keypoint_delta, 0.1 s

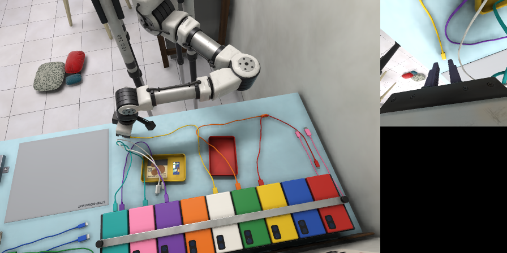R -276 742 348, -32 95 2, -9 -1 -100, 23. Base. Camera 795, -4 90 44, 100 5 0

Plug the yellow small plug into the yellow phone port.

R497509498502501502501501502
